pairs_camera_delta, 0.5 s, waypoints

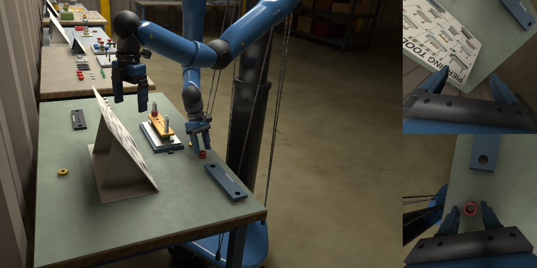R 4 60 1348, 19 96 21, -71 28 -65, 50. L -212 -93 985, -5 89 44, 79 31 -52, 94. Base. Camera 691, 5 -89 -44

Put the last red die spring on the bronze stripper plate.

R: position x=+0 y=+13 z=+7 rotation rx=-0.2 ry=+0.0 rz=+0.0 grip=-5 | L: position x=+0 y=+0 z=+0 | base forward=+0 left=+0 turn_left=+0.0
